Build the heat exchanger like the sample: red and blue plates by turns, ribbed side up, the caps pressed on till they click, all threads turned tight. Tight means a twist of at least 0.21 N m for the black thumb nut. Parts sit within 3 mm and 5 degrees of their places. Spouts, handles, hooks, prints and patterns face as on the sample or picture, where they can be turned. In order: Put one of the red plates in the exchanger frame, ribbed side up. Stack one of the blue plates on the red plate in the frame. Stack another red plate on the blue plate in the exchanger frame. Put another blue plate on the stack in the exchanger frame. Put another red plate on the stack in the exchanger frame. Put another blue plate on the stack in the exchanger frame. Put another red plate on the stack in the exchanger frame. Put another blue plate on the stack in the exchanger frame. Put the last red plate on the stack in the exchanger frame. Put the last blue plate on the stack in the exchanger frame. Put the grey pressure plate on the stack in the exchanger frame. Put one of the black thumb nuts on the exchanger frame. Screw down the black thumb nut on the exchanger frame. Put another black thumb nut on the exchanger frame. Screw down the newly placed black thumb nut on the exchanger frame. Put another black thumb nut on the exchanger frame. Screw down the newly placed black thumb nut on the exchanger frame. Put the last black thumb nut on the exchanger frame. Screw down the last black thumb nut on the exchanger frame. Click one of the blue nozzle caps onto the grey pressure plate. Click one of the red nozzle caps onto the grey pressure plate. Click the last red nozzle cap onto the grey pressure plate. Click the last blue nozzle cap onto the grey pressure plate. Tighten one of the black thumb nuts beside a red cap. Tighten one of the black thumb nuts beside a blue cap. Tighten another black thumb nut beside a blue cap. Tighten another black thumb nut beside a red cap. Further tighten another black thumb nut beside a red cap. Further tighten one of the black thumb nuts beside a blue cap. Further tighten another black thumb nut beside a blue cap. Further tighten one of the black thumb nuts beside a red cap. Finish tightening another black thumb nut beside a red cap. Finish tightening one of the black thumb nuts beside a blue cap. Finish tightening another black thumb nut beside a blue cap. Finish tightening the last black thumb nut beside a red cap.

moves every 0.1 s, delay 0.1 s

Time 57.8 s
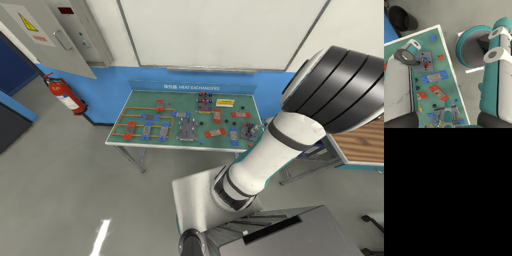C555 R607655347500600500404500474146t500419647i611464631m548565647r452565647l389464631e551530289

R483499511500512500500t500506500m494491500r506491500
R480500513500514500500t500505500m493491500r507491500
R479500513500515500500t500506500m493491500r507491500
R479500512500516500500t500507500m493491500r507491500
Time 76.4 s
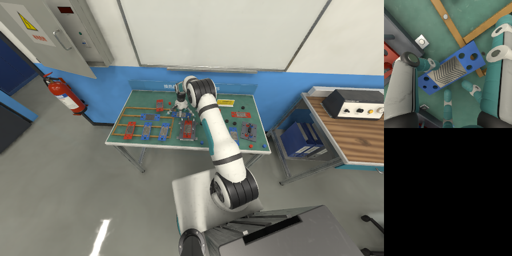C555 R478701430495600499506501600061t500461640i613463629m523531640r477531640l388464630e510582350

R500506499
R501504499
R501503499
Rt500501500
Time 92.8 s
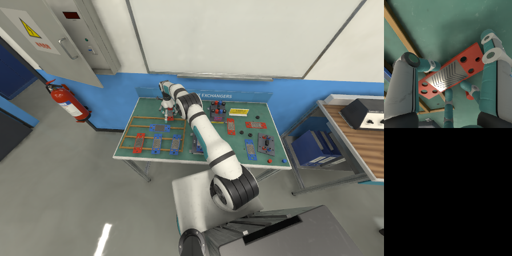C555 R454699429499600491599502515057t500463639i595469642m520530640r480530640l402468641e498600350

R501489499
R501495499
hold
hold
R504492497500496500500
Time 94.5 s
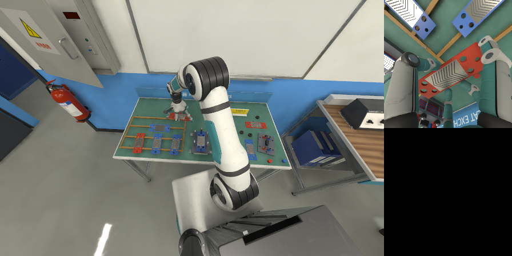C555 R480676400505600502514497599057t500462640i589471645m520530640r480529640l403468642e512550327

R531499468501460501500m502489497
R530498468500460501500
R530499468500461502500
R530499469500461502500
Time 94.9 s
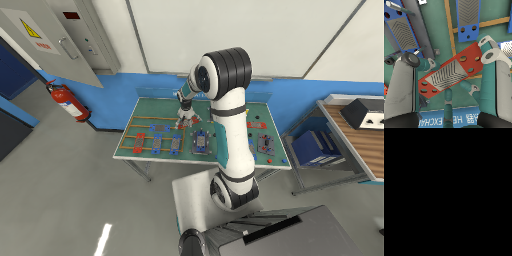C555 R493676387501600506456495590057t500462640i589471645m521529640r480529640l403468642e520541317

R529499469500461502500
R529499470500462501500r498489497
R529499470499463501500
R526499473499465501500
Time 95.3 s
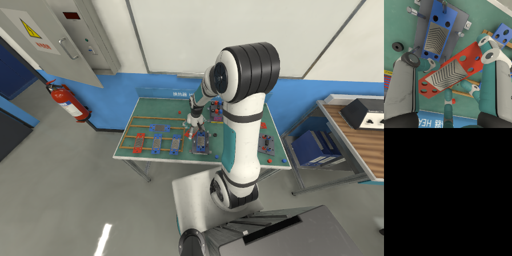C555 R505676374494600505414493551057t500462640i589471645m521529640r480529640l403468642e527535308

R522500476499470501500
R516501483499479501500
R510503491499488500500t500508496m493499498r507489494
R505504496500494500500t500504497m494502498r509499496
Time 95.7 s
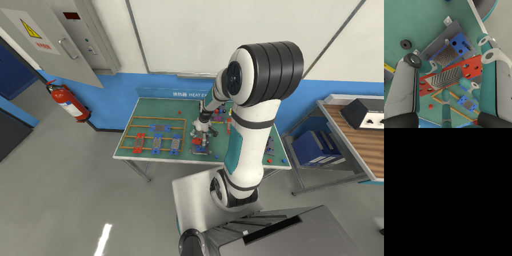C555 R514676364491600500401491511046t500471637i589471645m522520637r475523639l403468642e532533303

R501503498500498500500m494501496r508501496
Rt500492500i524493484m493493496r500508499l484495487
Rt500495498r499504497
Rt500498499r500500499
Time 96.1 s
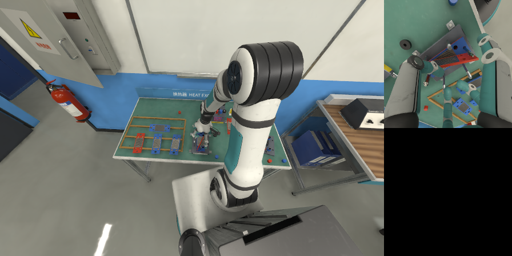C555 R515677363491600500401491505036t500473634i593470643m515520634r484522634l401468640e532533304

Rt500503499i508497494m496495500r504495499
Rm497496500r503495500
Rm505507500r500500499
R501497499t500497500m509512500r497504500
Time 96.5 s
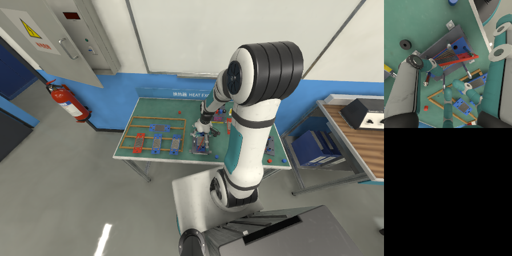C555 R515677363491600500401491506030t500472633i614463628m509513633r485521633l388463629e532533304

R501496499t500494502m510515502r495508502
R501497499t500491507m509513507r493509507
Rt500491509m508511510r494508509
Rt500493508r495506508
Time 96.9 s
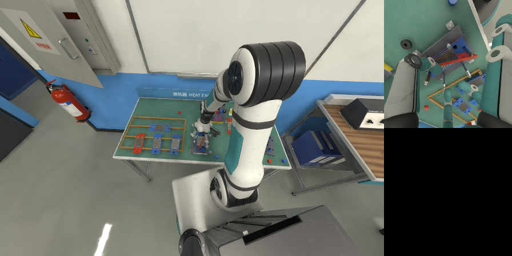C555 R515676363491600500401491506050t500467635i613463629m519526635r481527635l388463629e532533303

Rm503504505r497504505
hold
hold
hold
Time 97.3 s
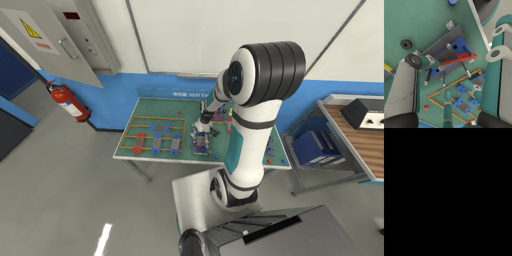C555 R515676363491600500401491506066t500460644i613463629m525534644r476533643l388463629e532533303

Rr500500501
Rt500498501
hold
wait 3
R501491499t500501498m499499498r501499498
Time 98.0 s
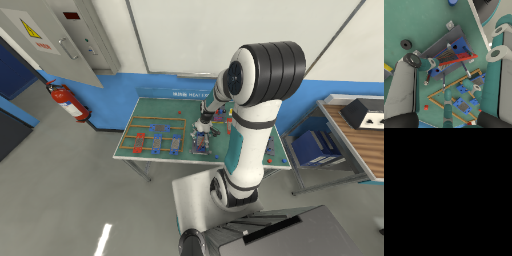C555 R515677363491600500401491506068t500458645i613463629m525534644r475534645l388463629e532533303

R502483499500503501500t500505494m497496494r503496494
R507481498501511503500t500508491m495493491r504494491
R511488496501519504500t500510490m494492490r505493490
R513507495501524505500t500510494m494492494r506492494
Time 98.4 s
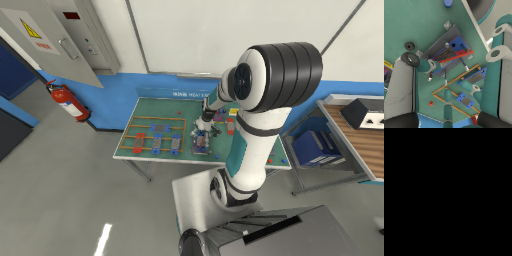C555 R517671362489599502402489516055t500465637i613463629m520528637r479529638l388463629e533531298

R512524496502523505500t500508497m494491497r506491497
R508526497502515503500m497495499r506492499
R504518498501507501500t500503499m497495499r504495499
R502509499t500503500m497497500r503497500
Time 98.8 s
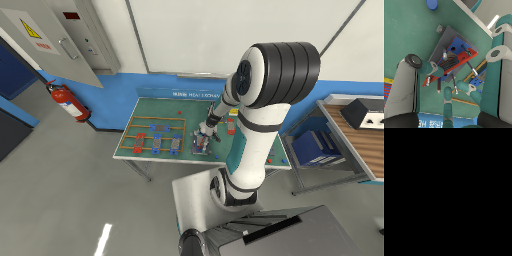C555 R520679361484599507411483542034t500474633i613463629m515520633r486519633l388463629e535532300

R501502499500501500500t500503500m498497500r501498500
R501499499t500504500
Rt500503499i499500501m500499499r501499499l500500501
Rt500501500i499500500m499500500
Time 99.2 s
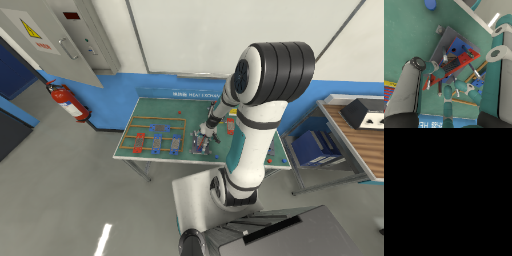C555 R521680361484599508412483544027t500478633i613463629m513517633r487517633l388463629e535532303

Rt500501500
Ri501500499
Ri504499496
Ri504499496l499500500
R500500500
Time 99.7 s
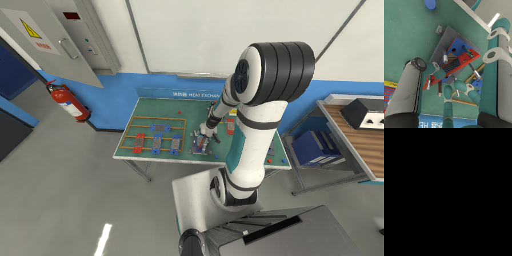C555 R521680361485599507412483543026t500479632i611464631m512517633r488517632l388463630e535532303

R500505500i503499497m501500500
R499510501500499501500i504499496
R498512501
R498512501i503499497
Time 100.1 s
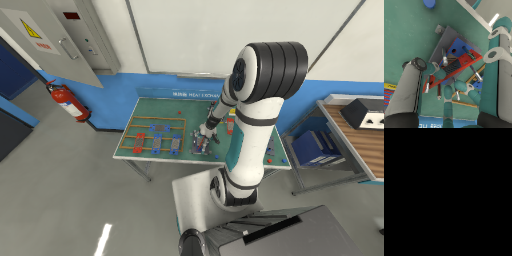C555 R520683362484598507411482543026t500479632i611464631m513517633r488517632l388464630e535533305

R499511500
R499509500
R499506500
R500504500
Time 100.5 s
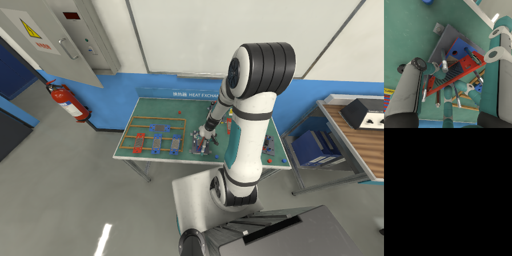C555 R519688362484598507411482543026t500479632i612464630m513517633r488517632l388464630e534536311

R501502500
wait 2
Rt500501500i501500499m499499500r500499500
Rt500505500m497496500r502496500
hold
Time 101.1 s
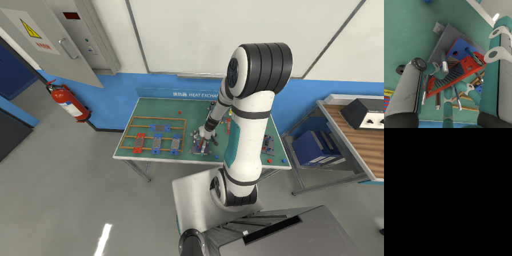C555 R519689362484598507411482543025t500480632i611464631m512517633r488516632l388464630e534536312

Rt500505500i502499498m497496500r503496500
Rt500505500m497496500r503496500
Rt500505500m497496500r503496500
Rt500505500m497496500r503496500
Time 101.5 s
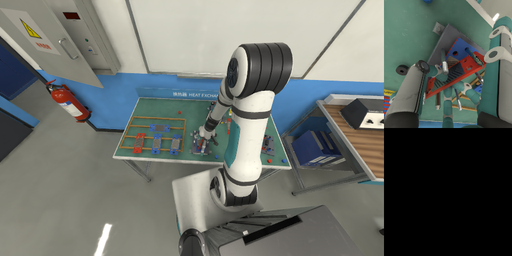C555 R519689362484598507411482543013t500486632i611464631m509512633r491512632l388464630e534536312

Rt500505500m497496500r503496500
Rt500505500m497496500r503496500
Rt500499500m496495500r501500500
R500500499t500503497m498497497r502497497
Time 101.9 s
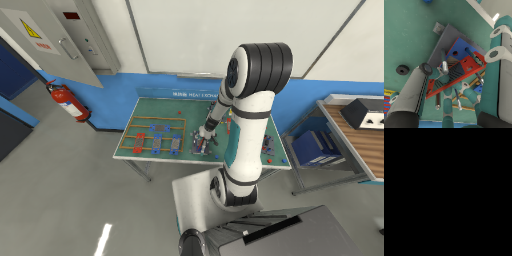C555 R519689362484598507411482543005t500491633i612464630m507509634r493509634l388464630e534536312

Rt500510491i498501502m494492491r506492492l502501501
Rt500517485i495502504m491488485r510488486l505501504
Rt500517484i493502506m489486484r511486485l507502506
Rt500517484i493502506l506502504
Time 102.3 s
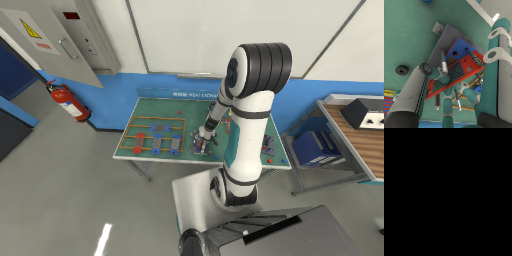C555 R519689362484598507411482543003t500491632i608465634m506508633r494508633l394465635e534536312

Ri495501504l504501503
Ri497501502m490485484
Ri497501502
Rl499500500
Ri497501502r510485484
